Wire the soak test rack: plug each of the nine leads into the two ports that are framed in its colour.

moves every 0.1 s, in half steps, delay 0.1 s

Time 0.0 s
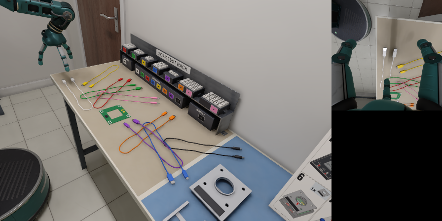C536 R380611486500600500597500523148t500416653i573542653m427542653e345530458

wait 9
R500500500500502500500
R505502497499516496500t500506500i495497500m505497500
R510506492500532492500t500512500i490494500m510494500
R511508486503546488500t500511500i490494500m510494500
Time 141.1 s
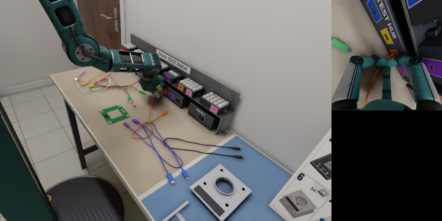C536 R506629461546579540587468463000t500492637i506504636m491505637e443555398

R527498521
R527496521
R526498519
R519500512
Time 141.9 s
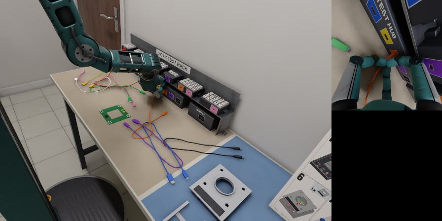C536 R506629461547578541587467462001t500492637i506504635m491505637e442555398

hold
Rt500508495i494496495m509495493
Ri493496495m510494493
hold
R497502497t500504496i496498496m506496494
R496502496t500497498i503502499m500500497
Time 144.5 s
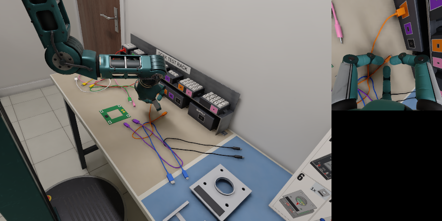C536 R503622427535585538593474474017t500483636i514508637m486508636e434557389

R510530457494496506500
R507526476
R503516489
R501506496497500500500
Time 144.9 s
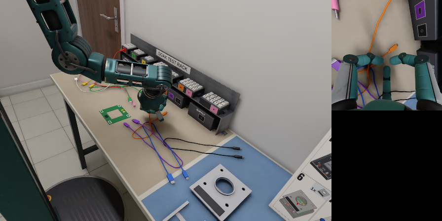C536 R505628419531588537594476477017t500483636i514508637m486508636e440557388

hold
hold
R504504510
R512508520
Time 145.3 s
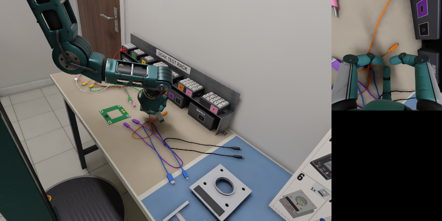C536 R505628419531588536594476477017t500483636i514508637m486508636e440556388

R519512529503500500500
R523516533504500498500
R518520528
R509520517
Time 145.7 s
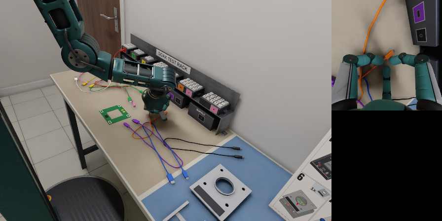C536 R509632425532587537594476477017t500483636i514508637m486508636e445555390

R504516507
R500514500
hold
R500504500
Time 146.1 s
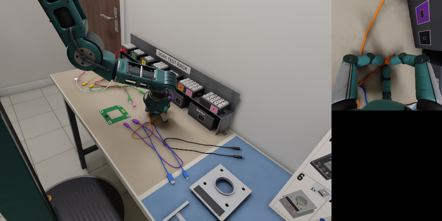C536 R510635427532587538594476477016t500483636i514508637m486508636e449554391

Rm499501501
hold
Rt500503501i497498500m501499502
Rt500505501i495497500m503498501
R500504500
R499506501t500505500i495497500m504497500
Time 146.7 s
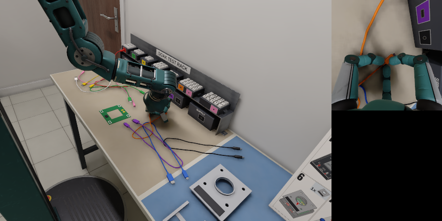C536 R510635426532587537594475477012t500486637i512507637m487507637e449554391

Rt500505500i495497500m504498500
Rt500505500i495497500m504498500
Rt500500499i495497499m500500499
Ri495497499m500500499
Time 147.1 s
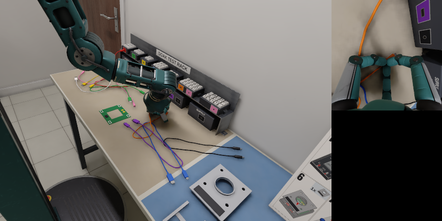C536 R510635426532587537594475477004t500490638i507504637m489506638e449554391

Ri495497499
Rt500504498i496498497m505497497
R497504500t500507496i493496494m509495494
R497498500t500510494i490494491m512493491
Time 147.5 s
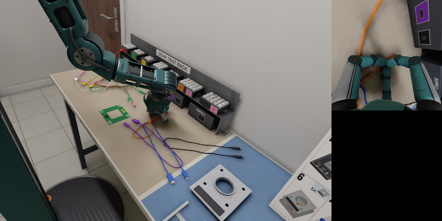C536 R510635427532587538594475477003t500490637i505503636m489507637e449554391

R499488501
R499480501t500508495i493496494m510494493
R500476500t500507496i494497495m507496495
R500480500m507496495
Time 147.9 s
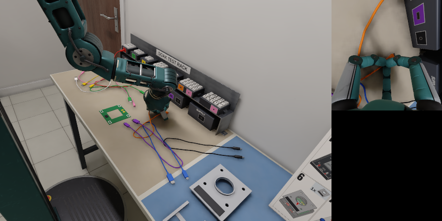C536 R510632427532587537594476477000t500491637i505503636m491505636e448555390

R500484500
hold
hold
hold
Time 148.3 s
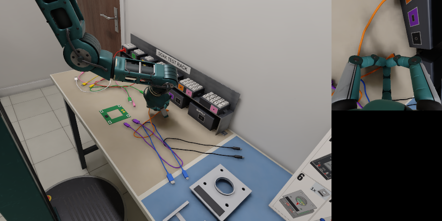C536 R510629427532587538594476477000t500491637i505503636m491505636e446555390

R514500494500510500500
R527502487500524500500
R538504481500536500500
R546504478499542501500
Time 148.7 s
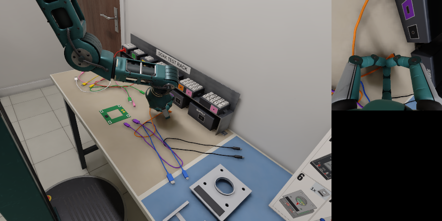C536 R514630425536587534591476466000t500491637i505503636m491505636e447555390

R550504476499544501500
R548504476499542501500
R538508481499534501500
R525512488500524500500
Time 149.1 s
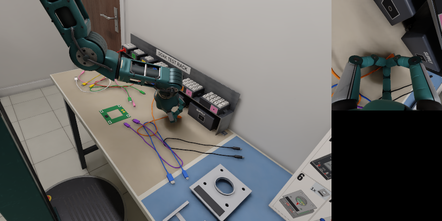C536 R524631419543588520576476440000t500491637i505503636m491505636e451554390

R513518495500512500500
R503520497
R500514500
hold
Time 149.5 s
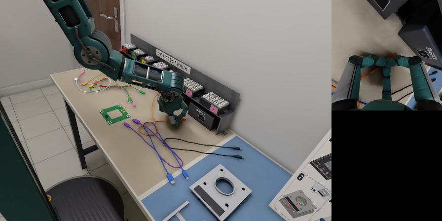C536 R527634418544588517571477434000t500491636i505503636m492505636e454552390

Rt500505497i494497496m505497496
Rt500506496i493496495m506496495
Ri492495494m508496494
Rt500507495i491495493m509495493
Rt500508494i490494492
R499492499500496500500t500507495i491495493
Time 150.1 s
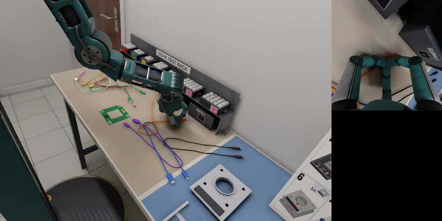C536 R527635418544588517571477434000t500492636i505503636m492504636e454552390

R493470496500486500500t500502497i496498496m504498496
R484450493501474499500t500495499i505503499m497502499
R474442489501456499500t500491501i510506501m493504501
R469450484501442499500t500492501
